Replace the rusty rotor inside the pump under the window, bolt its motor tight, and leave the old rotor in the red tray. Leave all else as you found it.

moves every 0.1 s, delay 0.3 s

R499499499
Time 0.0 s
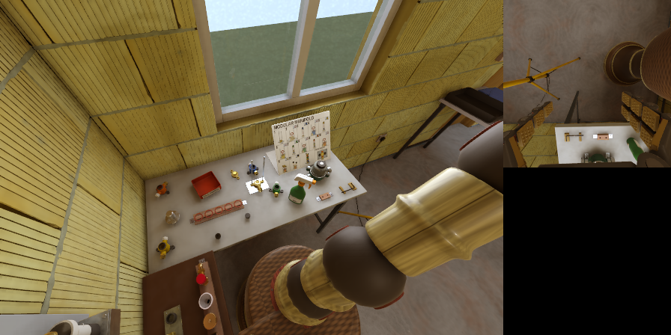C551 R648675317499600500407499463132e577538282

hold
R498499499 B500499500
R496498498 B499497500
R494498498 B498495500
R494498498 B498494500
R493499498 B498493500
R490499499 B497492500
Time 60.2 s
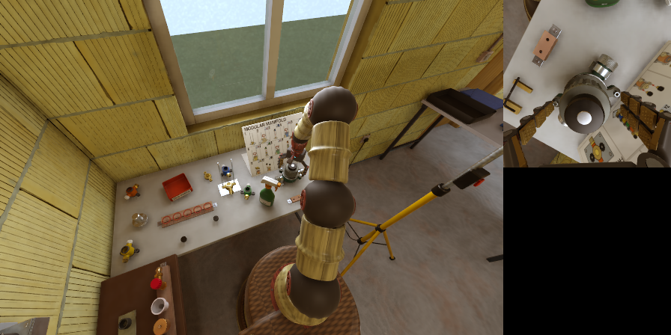C552 R560718415500600500414500551128e551567349

R484498487
R495497507
R507499520
R515499517
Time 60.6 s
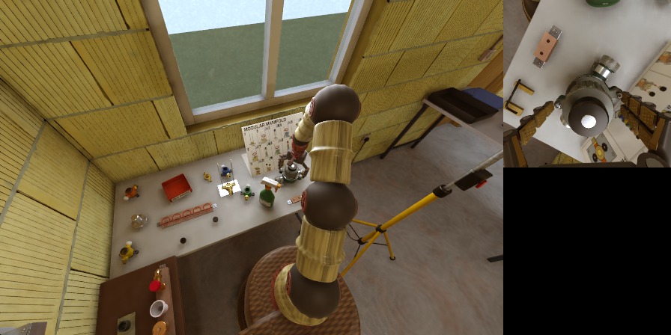C552 R558718409501600500415500553129e549564344

R513499506
R503499487
R492497478500500500500
R485497481
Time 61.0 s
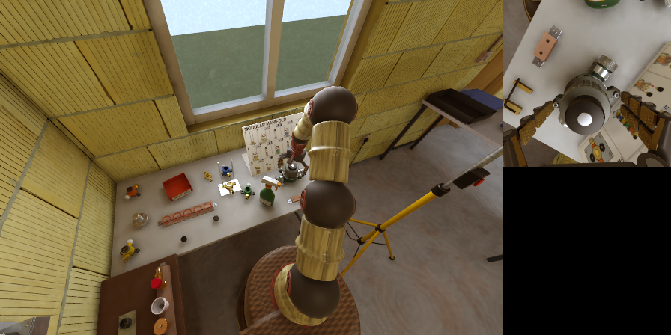C551 R560718415500600500414500552129e551567349

R484497487
R494497505
R506498519
R512500517
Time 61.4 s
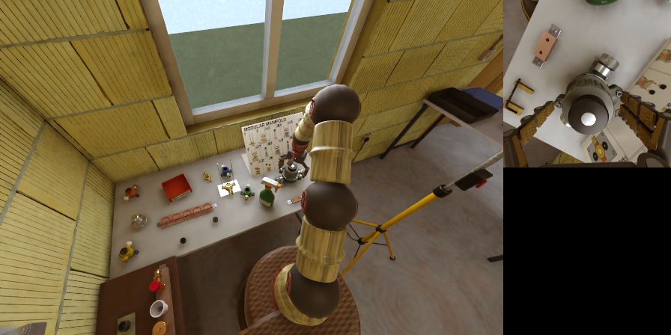C552 R558718409501600500416501554129e549564344

R510500511
hold
hold
hold
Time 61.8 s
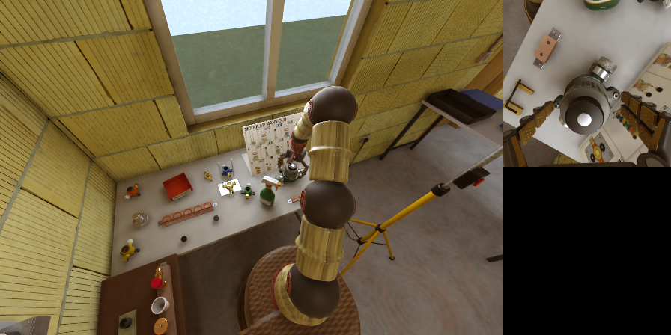C551 R559717415501600499415501552129e550567349

hold
R503498496
R504498494
R498498487
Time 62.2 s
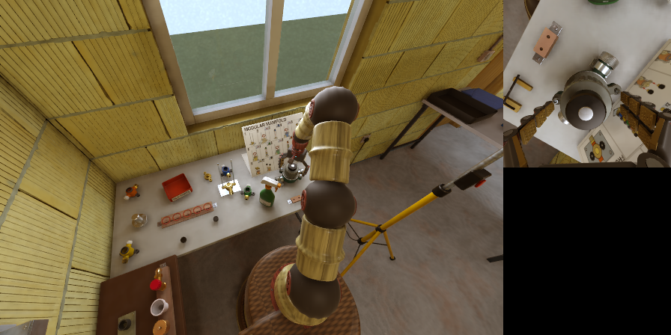C552 R560718414500600499414500551128e551567348

R493497481
R488498484
R489498495
R498498510
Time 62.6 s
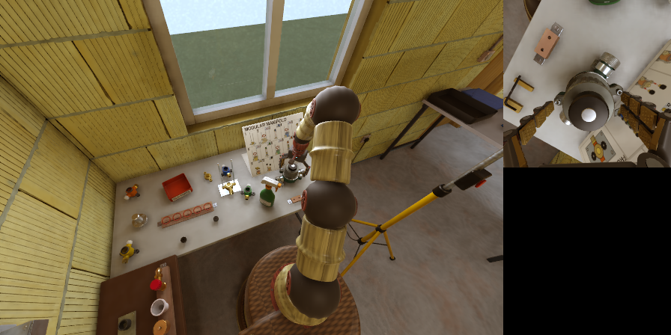C552 R560718411500600500415500552129e551565345

R507499519
R512498515
R511498502
R502498486
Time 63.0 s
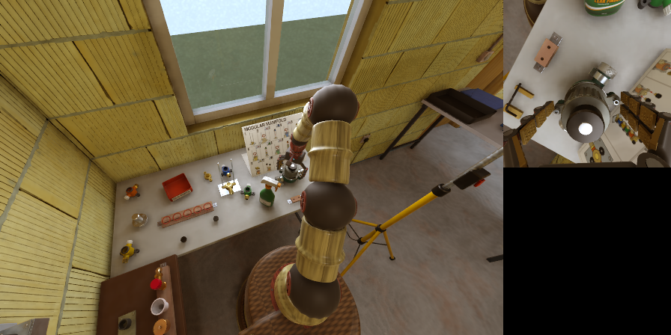C551 R557717411500600499414501552129e549565347

R492497479
R485497481
R485497487
R497497509
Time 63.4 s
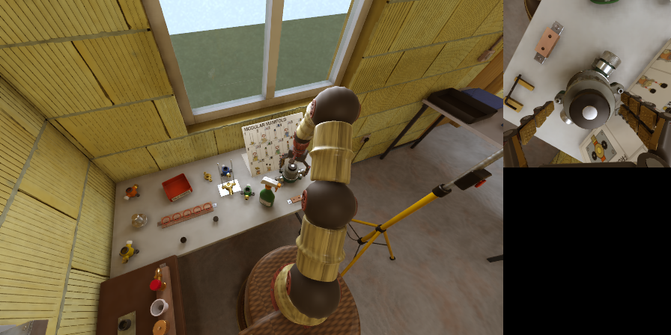C552 R560718412501600501415500553128e550565345

R508500519
R514501516
R512501504
R502500487
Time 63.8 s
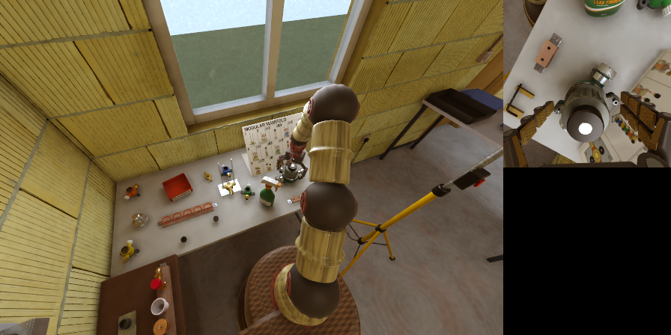C551 R557717411500600500415501552129e550565347

R492496479
R485496481
R486496489
R497497509
